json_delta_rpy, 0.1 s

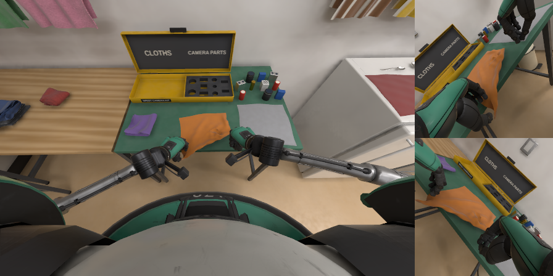R 350 -109 55, 9 4 -100, 93 34 10, 0, tips 14 40 122, 22 50 126, 4 50 125, -13 51 122, -28 53 109. L 324 106 28, 10 -4 -99, -92 38 -10, 31, tips 15 -24 124, 21 -70 125, 4 -70 125, -12 -67 121, -28 -69 110. Base. Head 0 57. Camera 90 0 567, 50 0 -87, 0 -100 0

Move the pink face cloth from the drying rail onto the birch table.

{"right": {"thumb": {"thumb_x": 1.1, "thumb_y": 5.3, "thumb_z": -2.4}, "index": {"index_x": 0.0, "index_y": -2.7, "index_z": -1.7}, "middle": {"middle_x": 0.0, "middle_y": -1.2, "middle_z": -0.9}}, "left": {"position": {"x": -0.2, "y": 0.8, "z": 0.8}, "rotation": {"roll": 0.3, "pitch": 0.4, "yaw": 0.0}}}
